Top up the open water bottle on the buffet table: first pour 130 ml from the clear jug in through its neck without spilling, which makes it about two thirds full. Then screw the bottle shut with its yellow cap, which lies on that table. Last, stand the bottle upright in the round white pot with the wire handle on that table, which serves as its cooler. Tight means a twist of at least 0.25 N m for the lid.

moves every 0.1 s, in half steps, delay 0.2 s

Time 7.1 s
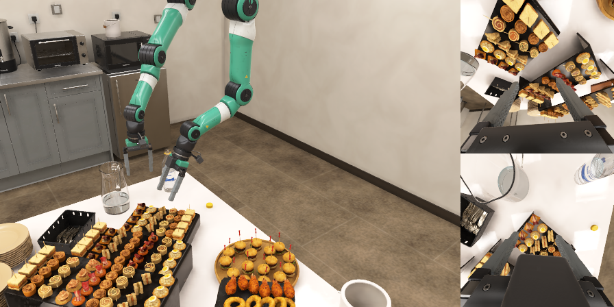C527 R409699590499600498593501537080e426588624 L440698547461588473557500418080e508616595

hold
R492500496498498502500 L496500506502500502500
R482500487496496506500 L491500514506498504500
R465498477492494512500 L483500529514494511500
R453496470487492516462e509538534 L472500549523490515500
R441490466485490519500 L463498571535486521500
R437486466483488519500e494510512 L453496590545484524500
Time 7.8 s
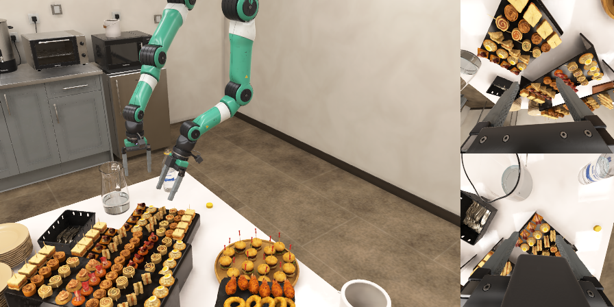C527 R407699589497600496592504539080e426590626 L439698549459588475558504419080e509616595

R429480461483488523500e492502508 L450490602553480526500
R420474457481486527500 L448484608557480528500
R417468461481488531500 L450478610561478526500
R423466467483488529500 L454472610563478524500
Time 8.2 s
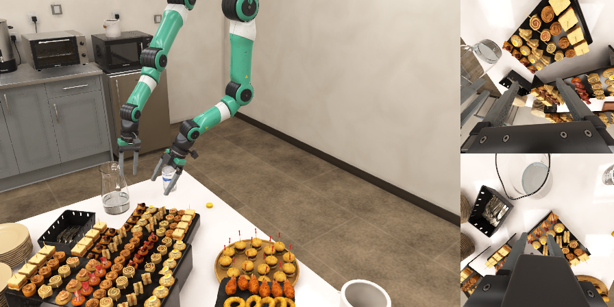C527 R397697583487598487588518543042e426593629 L432697562450586490563528428080e509616596

R417450471483488533500 L456466606563478522500
R399430468478486543500 L460460603563478520500
R385406472478484553500 L462456597563478518500
R381390484478486557500 L465452593565478516500
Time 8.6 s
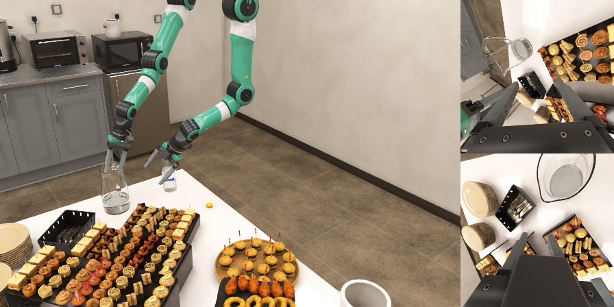C527 R384691577472593476581536547042e426597634 L424693579438578510565558451080e510616596

R386394510486488556500 L469450587566478514500
R392412544494494552500 L473446583566478510500
R399440582506500546500 L475444577566478508500
R406464613515506541500 L477442571566480506500
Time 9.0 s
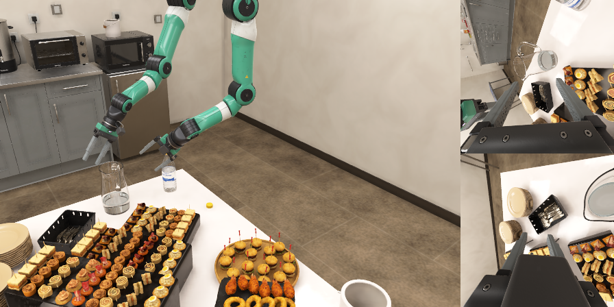C527 R368677573452580464565560547042e428604643 L418687593430566525563575479080e511616596

R413478635523508535500 L480442565568480506500
R421486645527510531500 L482442557568480504500
R430486654531512529500 L486442552568480502500
R438484656533512529500 L486442546566482500500
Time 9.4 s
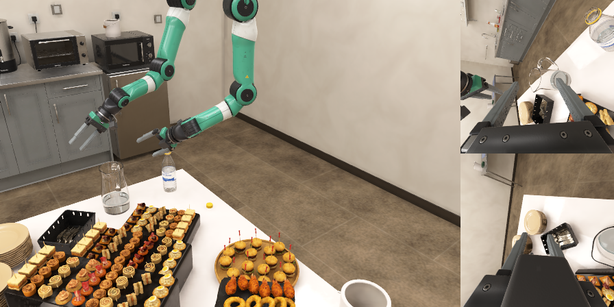C527 R351667586434567465548573549042e430609653 L414678605423551538560579516080e513616597

R448482660535514527500 L488442542566482500500
R456478663535514525500 L491442536566484498500
R466476665537514523500 L493444530566484496500
R476472665539514523500 L493446524566484494500
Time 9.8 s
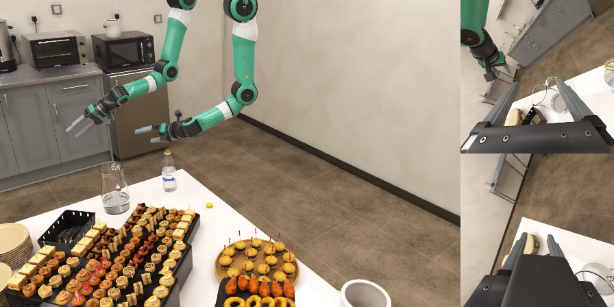C527 R338665614421558482538570560042e433612662 L411667615417532545554564554080e514615596

R486470668541516522500 L493450520566484492500
R496466666543516520500 L493454514566484492500
R506462666545518518500 L496460508562486492500
R516460663545518516500 L498466504554488494500
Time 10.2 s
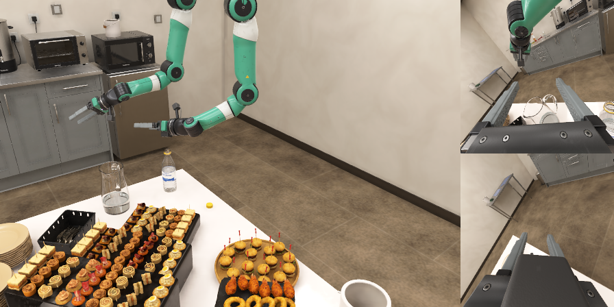C527 R333660641413549499534561572042e439614670 L410659619413517547549537578080e515615596

R521462645542518512500 L498474502542490494500
R522468617534514509500 L498482502530492495500
R517478577524510505500 L498490500518496497500
R511488540 L500494500510498498500
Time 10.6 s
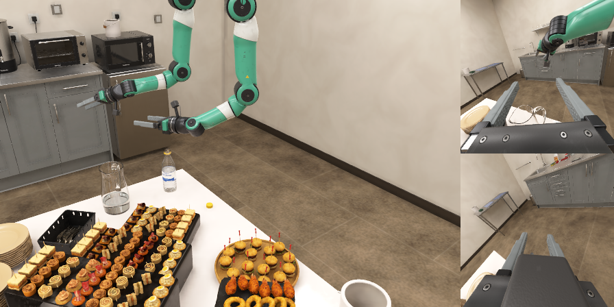C527 R334655664410540516535547581042e447615675 L410653620411507544545511589080e516615596

hold
hold
hold
hold
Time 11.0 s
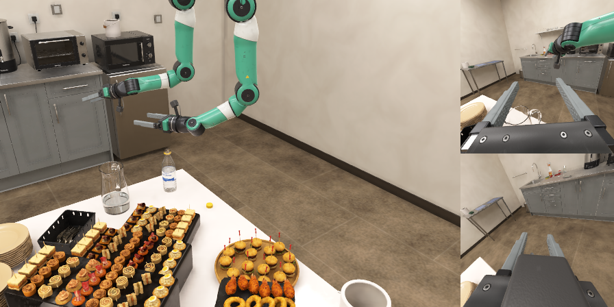C527 R337651676410534525538538585042e450616677 L410651620410504542542500591080e516615596

B499501498
B495505487
B487513470
B480520453
B477524446
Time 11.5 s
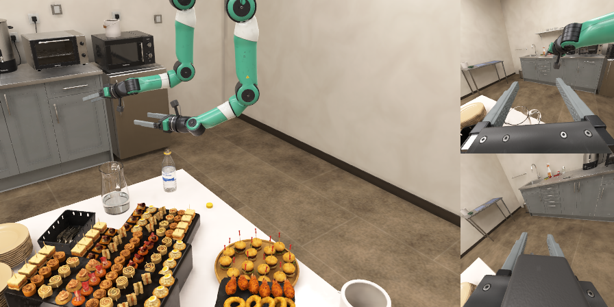C527 R338651678410534527539537584042e451616677 L410651621410504543543500590080e516615595

B479522450
B485515465
L498500500 B493507482
B493505485
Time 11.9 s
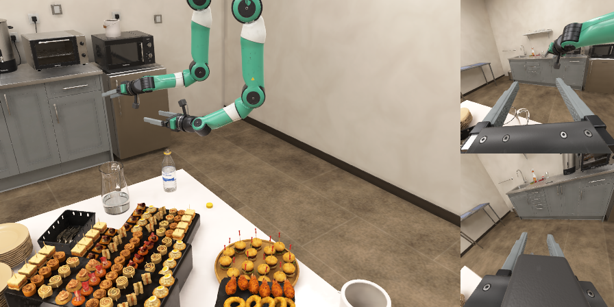C527 R358651695415535539551537578042e469616678 L421651628417504556556500583080e522615588

B486509472
B478516455
B474519446
B476518450
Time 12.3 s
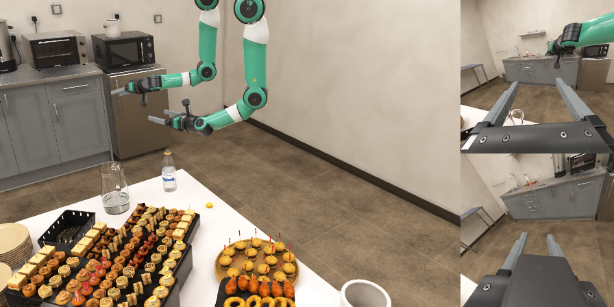C527 R367651702417534545556538574042e477616678 L426651632421503561561500579080e524615585

B483512464
B492505484
hold
hold
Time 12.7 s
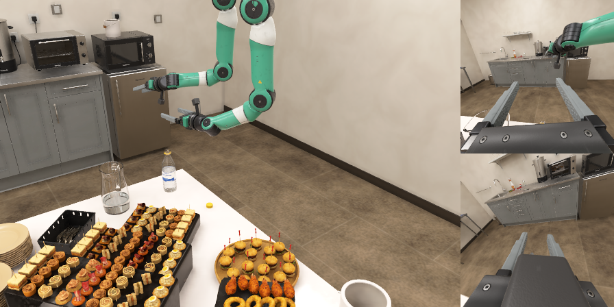C527 R390651716424535555565537566042e495616677 L438652638430504571571500570080e529615578

hold
hold
hold
hold
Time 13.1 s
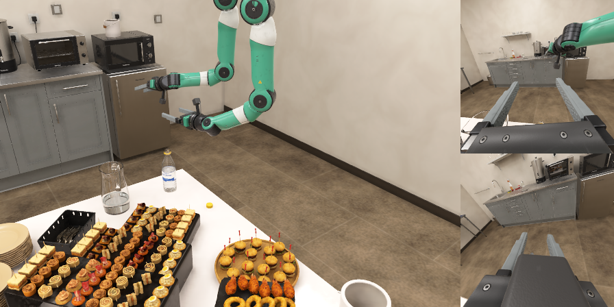C527 R390651717424534556565537566042e496616677 L438651639430504571571500570080e529615578

R500506500 L500506500
R500514500e500514500 L500514500e500514500
R500524500e500526500 L500524500e500526500
R500536500e502540500 L500534500e502538500
R500544500e500546500 L500544500e502546500
R500556500e500552500 L500556500e498552500
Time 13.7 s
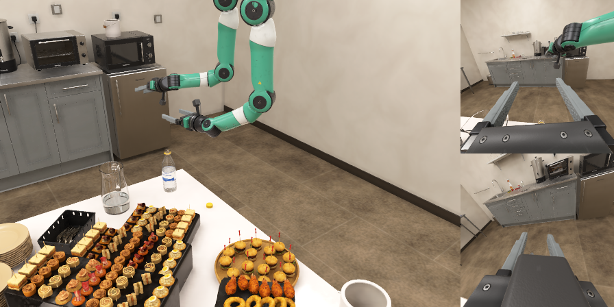C527 R390653717424534556566537566042e496617677 L438653639430504571571500570080e529617578

R500564500e498556500 L500566500e494556502
R500566500e498556500 L500566500e494558502
R500564500e498556500 L500562500e496556502
R500558500e500556500 L500558500e498556500
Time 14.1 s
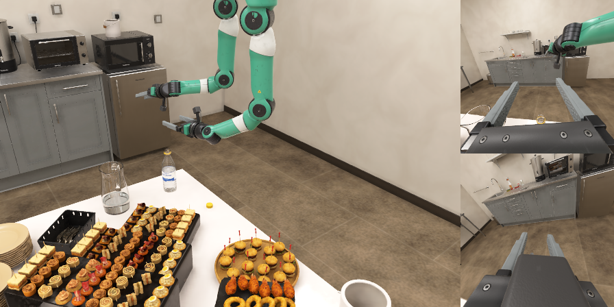C527 R390661717425534556566537566042e496625677 L438662639430504571571500570080e529625578

R500556500e500556500 L500556500e500556500
R500556500e500556500 L500556500e500556500
R500554500e500556500 L500554500e500556500
R500556500e500556500 L500556500e500556500
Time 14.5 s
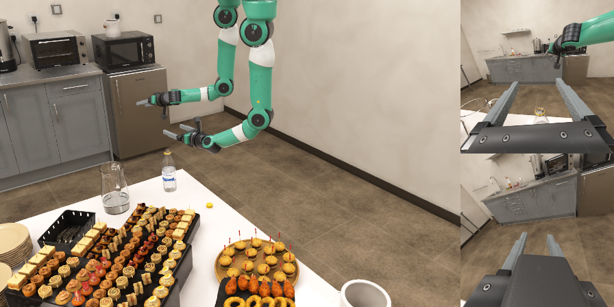C527 R390672717424534556566537566042e495634677 L438672639430504571571500570080e528634579

R500554500e500556500 L500554500e502556500
R500556500e500556500 L500556500e500556500
R500554500e500556500 L500554500e500556500
R500556500e500556500 L500558500e500556500
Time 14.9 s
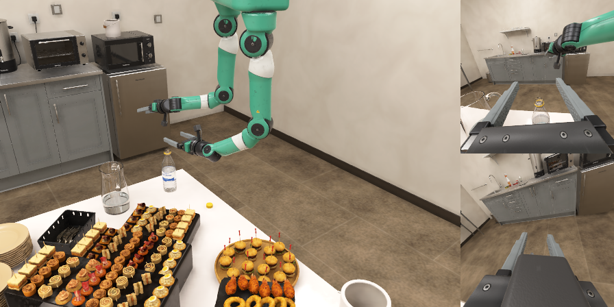C527 R390679717424534556566537566042e495643677 L438680639430504571571500570080e528643579

R500554500e500556500 L500554500e500556500
R500556500e500556500 L500556500e500556500
R500554500e500556500 L500554500e502556500
R500556500e500556500 L500556500e500556500
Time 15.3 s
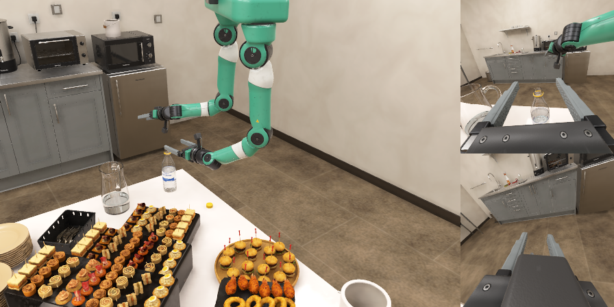C527 R390690717424534556566537566042e495653677 L438690639430504571571500570080e528652579

R500556500e500556500 L500556500e500556500
R500556500e500556500 L500556500e500556500
R500558500e500556500 L500556500e500556500
R500554500e500556500 L500554500e500556500
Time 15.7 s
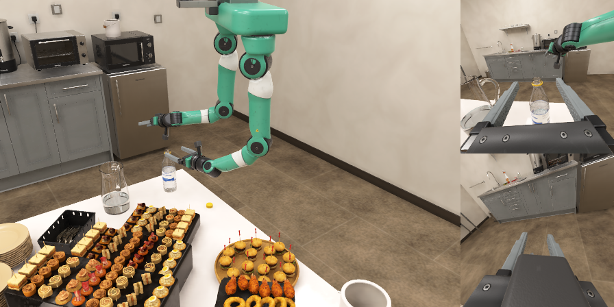C527 R390698717424534556566537566042e495662677 L438698639430504571571500570080e528661579

R500554500e500556500 L500554500e500556500
R500554500e500556500 L500556500e500556500
R500556500e500556500 L500558500e500556500
R500556500e500556500 L500556500e500556500
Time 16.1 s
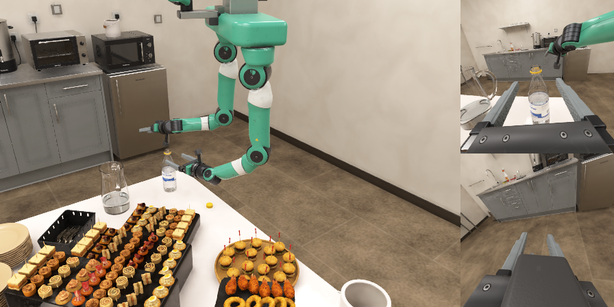C527 R390707717424534556566537566042e495671677 L438707639430504571571500570080e528671579

R500552500e500556500 L500552500e502556500
R500546500e502556500 L500544500e508554498
R500534500e504546500 L500534500e508546496
R500524500e502532500 L500522500e506532498
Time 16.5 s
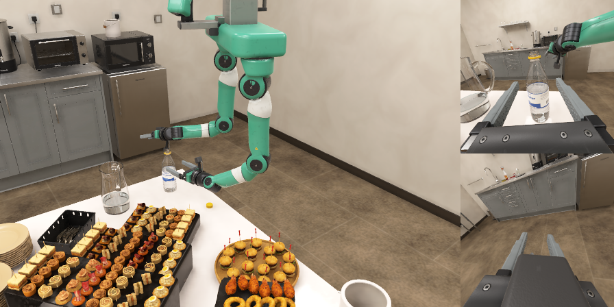C527 R390717717424534556566537566042e495680677 L438717639430504571571500570080e528680579

hold
L500506500
hold
hold
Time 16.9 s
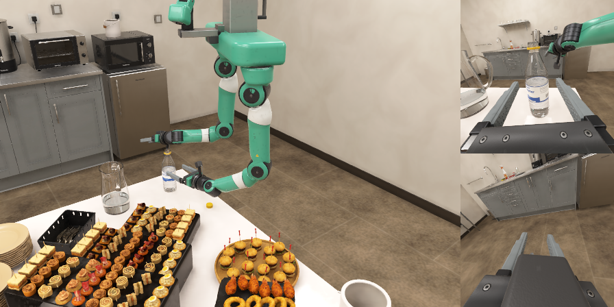C527 R390721717424534556566537566042e496686677 L438722639430504571571500570080e529686578

hold
L492502506
L484502513500498500500
L471502527
L463502537
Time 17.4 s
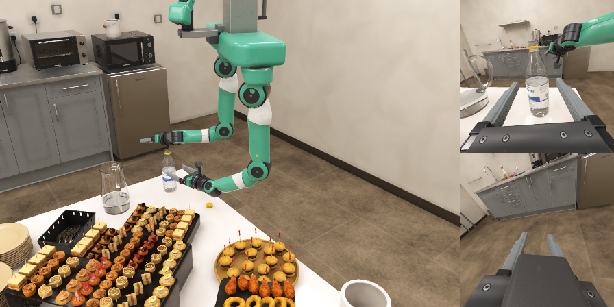C527 R390722717424534556566537566042e496686677 L438722639430504571571500570080e529686578

L456502542
L456504542
L463502537
L473502529
